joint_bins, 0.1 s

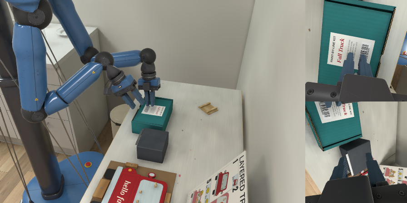R joints -20 -19 139 -24 -94 -53, 394 -196 184, 52 -24 -82, 75 -34 57, 40. L joints -33 18 90 13 -99 -80, 467 -92 102, 1 -26 -97, -90 42 -12, 13. Torso joints 728. Base. Camera 308 -1108 853, 13 80 -59, 99 -17 0

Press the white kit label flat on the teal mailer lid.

128 128 128 128 128 128 109 135 131 132 129 120 123 77 128 128 128 128
